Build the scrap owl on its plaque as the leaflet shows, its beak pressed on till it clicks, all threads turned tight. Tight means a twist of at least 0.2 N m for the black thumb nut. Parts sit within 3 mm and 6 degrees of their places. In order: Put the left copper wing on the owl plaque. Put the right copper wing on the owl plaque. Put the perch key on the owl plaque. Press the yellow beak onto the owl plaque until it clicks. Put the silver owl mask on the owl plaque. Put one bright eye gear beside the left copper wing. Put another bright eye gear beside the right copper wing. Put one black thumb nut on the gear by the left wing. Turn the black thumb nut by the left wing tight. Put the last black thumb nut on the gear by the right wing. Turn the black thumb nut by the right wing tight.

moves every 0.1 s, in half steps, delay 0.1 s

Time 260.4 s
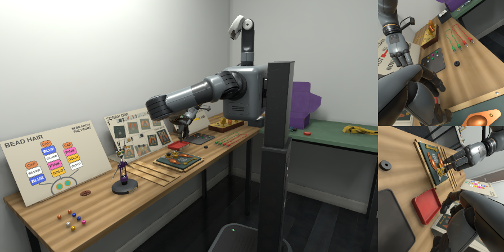C515 R495611647461590519459502409028t517515608i527577609m506544574r487540567e597519671 L491612588501600498463499407037t517480623i526426625m506426625r487460566e472543481

L563500550502428501500
L562498554502424501500
L563498556502422501500
L562500554502422501500
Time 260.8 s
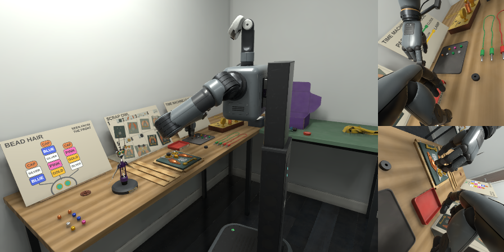C515 R495611647461590519459502409028t517515608i527577609m506544574r487540567e597519671 L505612599501600499518499402037t517480623i526426625m506426625r487460566e478563488

L562502554501422502500e565580610
L562508552501424502500e573564618
L559522549501424502500e586554612
L555536544501424502500e595544601
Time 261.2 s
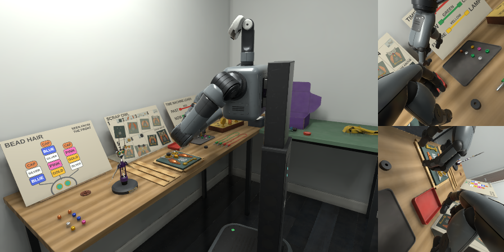C515 R495611647461590519459502409028t517515608i527577609m506544574r487540567e597519671 L518614611502600500569499428037t517480623i526426625m506426625r487460566e492581510

L541548533499430502500e590532577
L525554520499440502500e576522552
L511554507501462502500e547512525
L502550501500484500500
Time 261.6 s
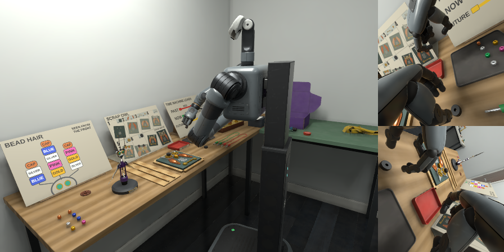C515 R495611647461590519459502409028t517515608i527577609m506544574r487540567e597519671 L526625617500600500595500469037t517480623i526426625m506426625r487460566e511589527

L500532500
hold
L502502499
hold
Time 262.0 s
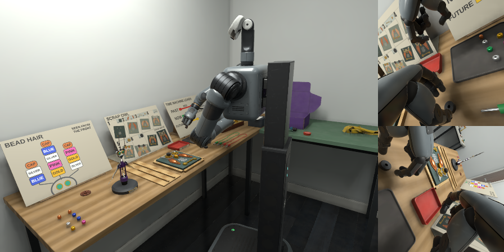C515 R495611647461590519459502409028t517515608i527577609m506544574r487540567e597519671 L526630617500600500596500473037t517480623i526426625m506426625r487460566e514590527

hold
L499502498
L501508498
L503510497501502502500
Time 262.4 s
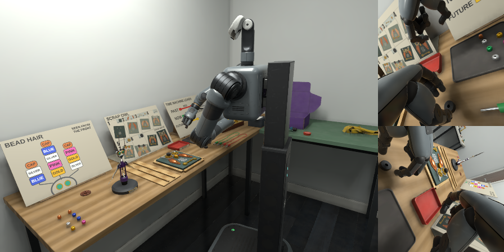C515 R495611647461590519459502409028t517515608i527577609m506544574r487540567e597519671 L526631617500600500596500473037t517480623i526426625m506426625r487460566e514590527

L504510499
L502510499
L501510498
L501510498
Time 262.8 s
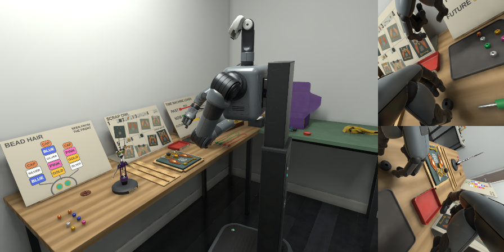C515 R495611647461590519459502409028t517515608i527577609m506544574r487540567e597519671 L526633616500600500596500472037t517480623i526426625m506426625r487460566e515590526

L500512500
L500512500
L502510499
L501508498
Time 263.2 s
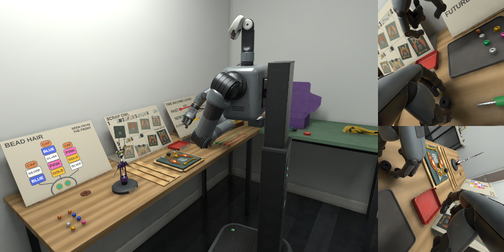C515 R495611647461590519459502409028t517515608i527577609m506544574r487540567e597519671 L526636616499600500596500472037t517480623i526426625m506426625r487460566e515591526

L499506498
L500506500
L500506500
L500506500
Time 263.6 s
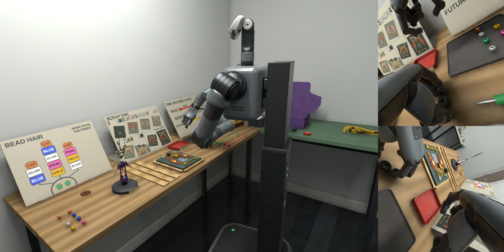C515 R495611647461590519459502409028t517515608i527577609m506544574r487540567e597519671 L527637616499600500596500472037t517480623i526426625m506426625r487460566e515591526

L500506500
L500506500
L500500500
hold
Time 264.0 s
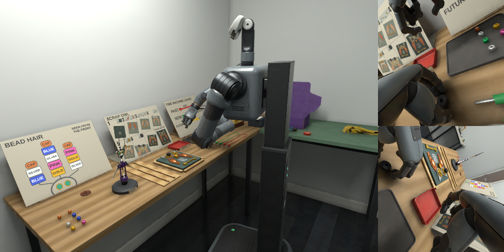C515 R495611647461590519459502409028t517515608i527577609m506544574r487540567e597519671 L527638616500600500596500472037t517480623i526426625m506426625r487460566e516591526

L500500500
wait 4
L500498500t500497500i500503500m500504499
Lt500492500i499508500m500509499
Lt500488500i499512500m500513500
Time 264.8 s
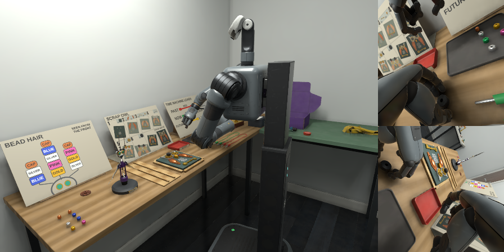C515 R495611647461590519459502409028t517515608i527577609m506544574r487540567e597519671 L527638616500600500596500472036t517480623i526427625m506427625r487460566e516591526

Lt500489500i499512500m500511500
Lt500499500i500501500m500501500
Lt501496498i500500499m500500498r500500499
Lt501490496i500502498m500502497r500500497
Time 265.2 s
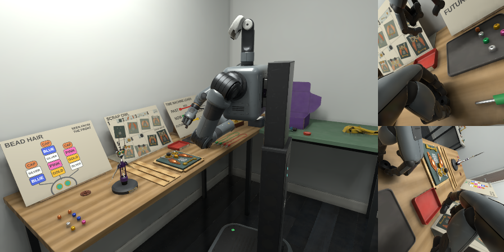C515 R495611647461590519459502409028t517515608i527577609m506544574r487540567e597519671 L526637616499600500596501472020t517473624i525436625m506437625r487460566e516591526

Li500504498
Lt500490498i500506499m500505499r500500497
Lt500492499r500500497
Lm500506499
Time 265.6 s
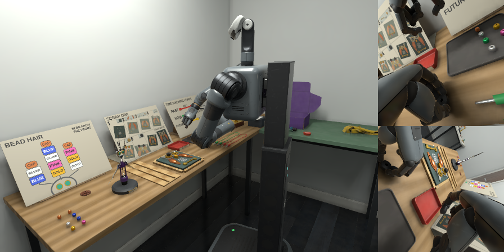C515 R495611647461590519459502409028t517515608i527577609m506544574r487540567e597519671 L527638616500600500596500472018t517470622i525435624m506435624r487460563e516591526

Lt501491498r500500497
Lm500505498r500500497
L500496500
L499478498
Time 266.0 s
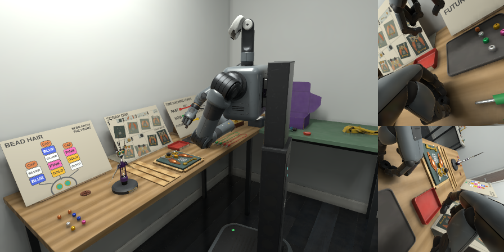C515 R495611647461590519459502409028t517515608i527577609m506544574r487540567e597519671 L527638616500600500596500472018t517471623i525436625m506436624r487460560e516591526

L497454497r500499498
L483434486
L462426472
L436446453t500490497r500499499e453494454
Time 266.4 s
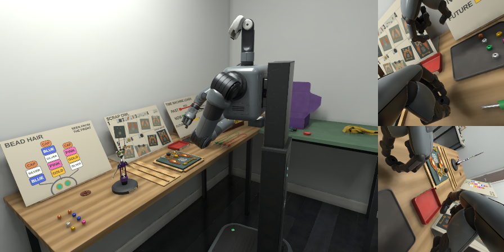C515 R495611647461590519459502409028t517515608i527577609m506544574r487540567e597519671 L525628615500600500596500472018t517471623i525436625m506436624r487459558e514590525

L414472436e445492429
L403490429500500500500e449490413
L406500430500496500500e459488414
L419504439500478500500e484496440
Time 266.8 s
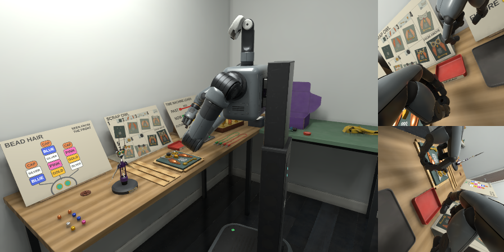C515 R495611647461590519459502409028t517515608i527577609m506544574r487540567e597519671 L508620602500600501596500472018t517471623i525436625m506436624r487458557e503589511

L430502448500456500500e506504471
L434502453500446500500e514508490
L436504455498446501500
L441504457498450501500
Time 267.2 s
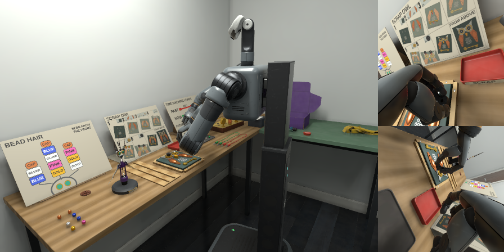C515 R495611647461590519459502409028t517515608i527577609m506544574r487540567e597519671 L491621590500600501600500498018t517471623i525436625m506436624r487458557e502589501

L449502463500456500500
L457502467500472500500
L465500473
L479500485499498502500
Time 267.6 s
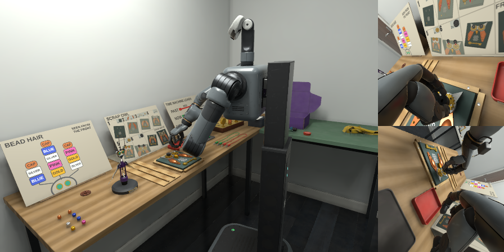C515 R495611647461590519459502409028t517515608i527577609m506544574r487540567e597519671 L479622581501600501596499529018t517471623i525436625m506436624r487458557e505591500

L493500496
hold
hold
L504508499
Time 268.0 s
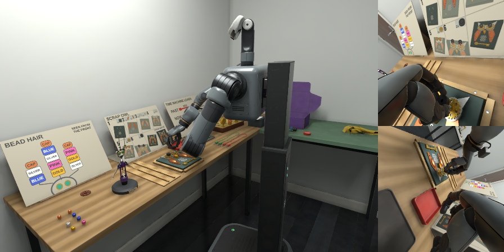C515 R495611647461590519459502409028t517515608i527577609m506544574r487540567e597519671 L476622579500600500595500530018t517471623i525436625m506436624r487458557e504590498

L505516496498500501500
L503516495e498498494
L501512498
hold
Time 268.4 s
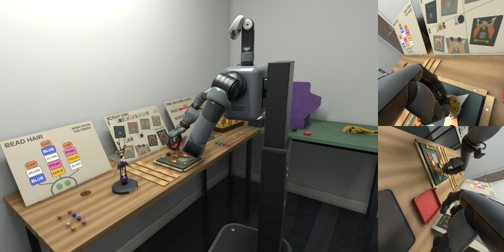C515 R495611647461590519459502409028t517515608i527577609m506544574r487540567e597519671 L477624579499600499595501530018t517471623i525436625m506436624r487458557e505590498

hold
hold
L501498502
L501498504502500499500
hold
